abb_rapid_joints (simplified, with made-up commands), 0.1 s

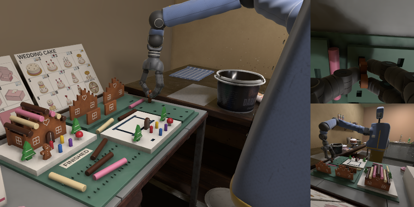R joints 110 47 -124 91 -66 24 -56, 806 -365 74, -8 20 -98, -98 -18 4, 5, tips 0 -13 177, 15 14 178, -15 15 178. Torso joints 620. Camera 13 620 503, 57 -74 -36, -78 -62 4
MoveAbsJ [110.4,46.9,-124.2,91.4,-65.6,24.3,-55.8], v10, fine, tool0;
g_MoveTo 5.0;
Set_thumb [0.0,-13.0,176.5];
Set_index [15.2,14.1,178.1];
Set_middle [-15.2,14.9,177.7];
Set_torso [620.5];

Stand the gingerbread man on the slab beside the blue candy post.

MoveAbsJ [112.5,46.9,-124.4,92.9,-66.5,25.2,-54.7], v150, fine, tool0;
g_MoveTo 0.0;
Set_thumb [0.0,-4.1,173.1];
Set_index [15.2,6.6,175.5];
Set_middle [-15.2,8.3,175.2];
Set_torso [621.6];
